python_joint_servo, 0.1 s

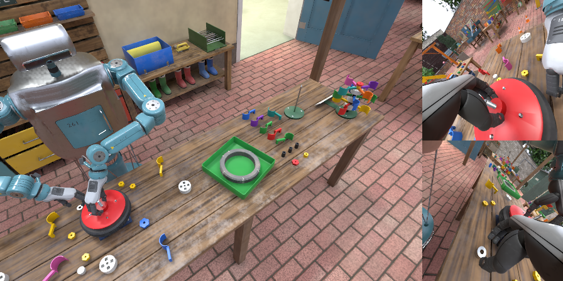R joints 69 67 -88 125 69 -39 -7, 390 -183 50, 0 0 -100, 41 91 0, 42, tips 15 18 124, 24 75 125, 7 75 125. L joints 88 11 -90 91 52 -60 46, 518 -80 117, -2 0 -100, -75 66 1, 30, tips 15 -26 124, 24 -70 125, 6 -71 125. Torso joints 242. Base. Camera 1160 55 946, -59 37 -72, 57 82 -4
right.servo_j([1.212, 1.162, -1.531, 2.183, 1.198, -0.687, -0.122])
right.gripper.move(0.042)
right.move_thumb(0.015, 0.018, 0.124)
right.move_index(0.024, 0.075, 0.125)
right.move_middle(0.007, 0.075, 0.125)
left.servo_j([1.529, 0.190, -1.577, 1.591, 0.911, -1.050, 0.811])
left.gripper.move(0.030)
left.move_thumb(0.015, -0.026, 0.124)
left.move_index(0.024, -0.070, 0.125)
left.move_middle(0.006, -0.071, 0.125)
torso.move(0.242)
base.move(0.000, 0.000, 0.000)

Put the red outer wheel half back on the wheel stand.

right.move_middle(0.007, 0.074, 0.125)
left.servo_j([1.519, 0.189, -1.581, 1.586, 0.901, -1.043, 0.812])
left.gripper.move(0.016)
left.move_thumb(0.018, -0.055, 0.113)
left.move_index(0.022, -0.056, 0.122)
left.move_middle(0.006, -0.057, 0.120)
